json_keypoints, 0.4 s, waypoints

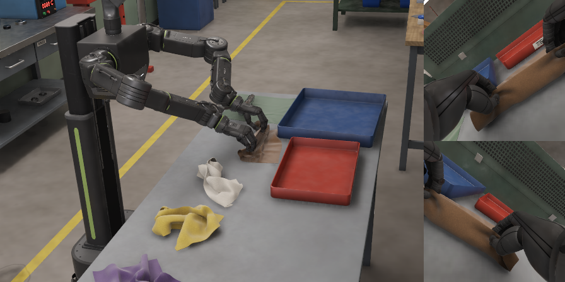R 619 -175 847, 35 11 -93, 94 -4 35, 0, tips 15 44 98, 18 51 106, 3 50 106, -10 50 102, -24 45 91. L 617 -29 847, 35 -12 -93, -94 -4 -35, 0, tips 16 -44 98, 17 -53 106, 3 -53 106, -10 -44 103, -23 -46 92. Base. Camera 1103 -1980 1757, -30 86 -43, 95 30 -5
{"right": {"points": [577.3, -188.3, 958.5, 609.9, -174.3, 843.4, 628.6, -175.2, 850.3], "thumb": [15.3, 43.6, 97.8], "index": [17.9, 51.4, 106.4], "middle": [3.4, 49.6, 105.7], "ring": [-10.1, 49.6, 101.8], "little": [-23.5, 44.5, 91.5]}, "left": {"points": [574.6, -15.0, 958.9, 607.2, -29.6, 843.9, 626.0, -28.9, 850.9], "thumb": [15.7, -43.7, 97.8], "index": [17.4, -53.0, 105.8], "middle": [3.4, -52.8, 105.9], "ring": [-10.3, -43.6, 102.6], "little": [-23.4, -45.7, 91.9]}, "base": [0.0, 0.0, 0.000]}

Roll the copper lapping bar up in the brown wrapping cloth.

{"right": {"points": [579.5, -188.1, 951.4, 610.0, -175.0, 835.7, 628.9, -175.8, 842.3], "thumb": [14.2, 40.3, 101.0], "index": [16.9, 40.5, 102.3], "middle": [3.6, 43.3, 103.5], "ring": [-10.0, 49.5, 101.8], "little": [-23.5, 43.5, 91.5]}, "left": {"points": [576.3, -14.7, 950.7, 607.2, -28.9, 835.2, 627.3, -28.1, 842.4], "thumb": [13.0, -33.1, 102.4], "index": [17.0, -45.7, 103.7], "middle": [3.8, -46.2, 103.8], "little": [-23.3, -46.6, 91.9]}, "base": [-0.4, 0.6, 0.001]}
